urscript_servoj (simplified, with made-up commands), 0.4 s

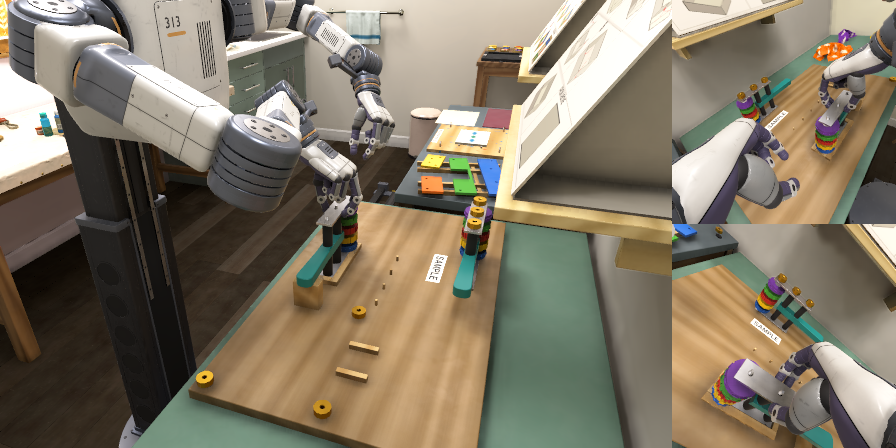R joints 69 7 -100 120 31 -104 108, 373 64 148, 0 -1 -100, 100 3 0, 26, tips 14 25 124, 23 66 125, 6 66 126, -10 42 56, -22 42 51. L joints 94 95 -118 129 103 -34 -4, 355 266 194, -22 -37 -90, -86 50 0, 15, tips 15 -26 125, 15 -68 125, 6 -43 74, -10 -41 66, -21 -39 60. Torso joints 799. Base. Camera 687 -747 567, -32 83 -46, 93 36 -1
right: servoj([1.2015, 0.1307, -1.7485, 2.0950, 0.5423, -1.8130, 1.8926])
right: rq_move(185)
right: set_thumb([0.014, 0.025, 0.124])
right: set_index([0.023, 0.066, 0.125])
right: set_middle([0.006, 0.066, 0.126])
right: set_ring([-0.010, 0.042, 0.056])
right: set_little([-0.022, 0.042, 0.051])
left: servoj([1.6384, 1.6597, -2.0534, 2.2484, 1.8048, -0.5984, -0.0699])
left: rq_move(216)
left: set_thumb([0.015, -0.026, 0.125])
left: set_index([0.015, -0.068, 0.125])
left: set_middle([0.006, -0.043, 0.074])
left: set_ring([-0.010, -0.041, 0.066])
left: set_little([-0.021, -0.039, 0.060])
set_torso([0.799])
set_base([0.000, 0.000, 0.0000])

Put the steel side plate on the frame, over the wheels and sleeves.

right: servoj([1.1971, 0.1278, -1.7511, 2.0894, 0.5379, -1.8110, 1.8923])
right: rq_move(187)
right: set_thumb([0.014, 0.023, 0.124])
right: set_index([0.023, 0.067, 0.125])
right: set_middle([0.006, 0.067, 0.126])
right: set_little([-0.021, 0.041, 0.051])
left: set_thumb([0.015, -0.025, 0.125])
left: set_middle([0.006, -0.044, 0.074])
left: set_ring([-0.010, -0.041, 0.065])
left: set_little([-0.022, -0.039, 0.059])
set_base([0.000, 0.000, -0.0002])
